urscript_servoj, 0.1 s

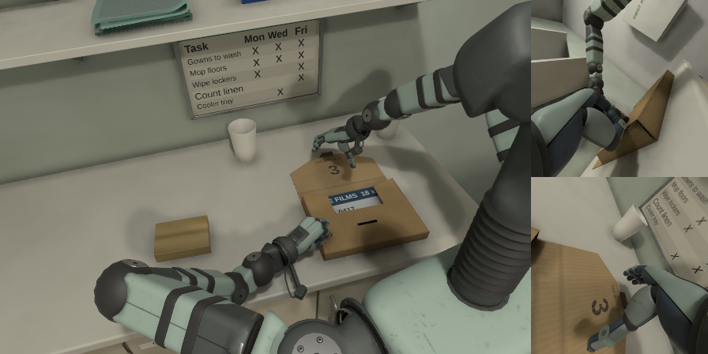R joints 134 12 11 94 -3 -6 -32, 603 -150 52, 4 1 -100, 89 46 4, 81, tips 12 -22 97, 17 100 97, 3 101 99, -11 101 96. L joints 96 45 37 125 -40 -4 -113, 389 -7 36, 21 -73 -65, -17 63 -76, 0, tips 18 -37 67, 14 -40 104, 5 -36 62, -8 -33 55. Torso joints 710. Base. Camera -82 313 737, 69 -26 -67, -41 -91 -7
servoj([2.3302, 0.2021, 0.1975, 1.6391, -0.0606, -0.1113, -0.5550]) # right
rq_move(0) # right
set_thumb([0.012, -0.022, 0.097]) # right
set_index([0.017, 0.100, 0.097]) # right
set_middle([0.003, 0.101, 0.099]) # right
set_ring([-0.011, 0.101, 0.096]) # right
servoj([1.6759, 0.7868, 0.6422, 2.1751, -0.6938, -0.0718, -1.9651]) # left
rq_move(255) # left
set_thumb([0.018, -0.037, 0.067]) # left
set_index([0.014, -0.040, 0.104]) # left
set_middle([0.005, -0.036, 0.062]) # left
set_ring([-0.008, -0.033, 0.055]) # left
set_torso([0.710])
set_base([0.000, 0.000, 0.0000])

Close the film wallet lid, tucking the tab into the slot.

servoj([2.2982, 0.1631, 0.2234, 1.5769, 0.0357, -0.0737, -0.4076]) # right
set_thumb([0.012, -0.022, 0.096]) # right
set_index([0.017, 0.100, 0.098]) # right
set_ring([-0.010, 0.101, 0.096]) # right
servoj([1.6690, 0.7827, 0.6412, 2.1697, -0.6924, -0.0727, -1.9665]) # left
set_thumb([0.018, -0.038, 0.067]) # left
set_index([0.013, -0.039, 0.103]) # left
set_base([0.000, 0.000, -0.0001])
